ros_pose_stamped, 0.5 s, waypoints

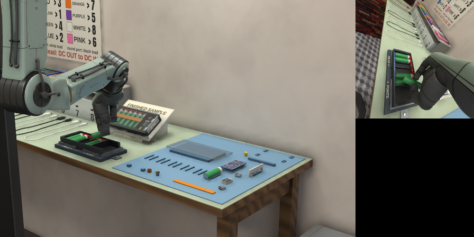R 74 375 56, 2 -1 -100, -52 85 -1, 4, tips 22 39 129, 24 71 131, 8 55 76, -13 52 67. Camera 739 -1201 596, -25 93 -28, 96 26 0
pose: {position: {x: 0.0739, y: 0.3746, z: 0.0560}, orientation: {x: -0.271, y: 0.962, z: -0.005, w: 0.009}}
gripper: {position: 0.0044}
thumb: {thumb_x: 0.0224, thumb_y: 0.0391, thumb_z: 0.1286}
index: {index_x: 0.0245, index_y: 0.0705, index_z: 0.1312}
middle: {middle_x: 0.0083, middle_y: 0.0546, middle_z: 0.0759}
ring: {ring_x: -0.0134, ring_y: 0.0520, ring_z: 0.0674}

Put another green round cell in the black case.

pose: {position: {x: 0.0178, y: 0.3919, z: 0.0540}, orientation: {x: -0.484, y: 0.875, z: -0.008, w: 0.017}}
gripper: {position: 0.0000}
thumb: {thumb_x: 0.0232, thumb_y: 0.0472, thumb_z: 0.1248}
index: {index_x: 0.0255, index_y: 0.0616, index_z: 0.1266}
middle: {middle_x: 0.0083, middle_y: 0.0542, middle_z: 0.0761}
ring: {ring_x: -0.0134, ring_y: 0.0521, ring_z: 0.0674}
